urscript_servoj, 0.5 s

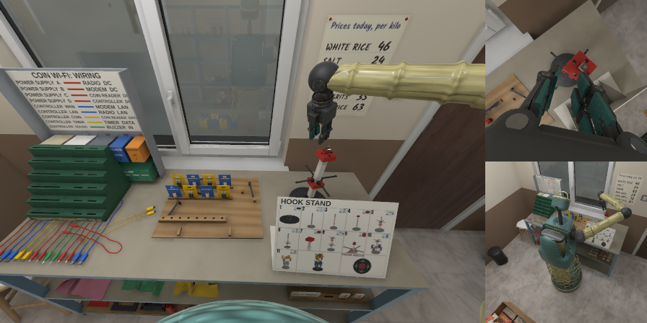R joints 128 48 61 108 -85 -89 107, 740 -288 414, 20 -26 -94, -80 -59 -1, 30. Torso joints 657. Base. Camera 136 0 772, 78 1 -63, 1 -100 0
servoj([2.2272, 0.8372, 1.0665, 1.8866, -1.4885, -1.5451, 1.8742])
rq_move(188)
set_torso([0.657])
set_base([0.000, 0.000, 0.0000])

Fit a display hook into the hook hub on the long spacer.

servoj([2.1095, 0.8661, 1.1378, 1.8771, -1.4212, -1.3824, 1.1719])
set_base([0.000, 0.000, 0.0003])
